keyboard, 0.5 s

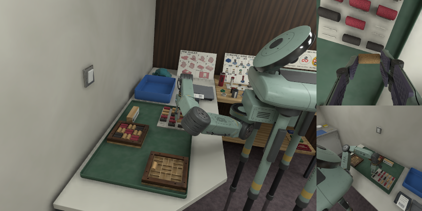R 179 646 1095, -1 100 1, 99 1 10, 43. Base. Camera 741, 3 46 89, 100 -6 0

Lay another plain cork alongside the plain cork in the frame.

> a44 r1 s121 q23 x4
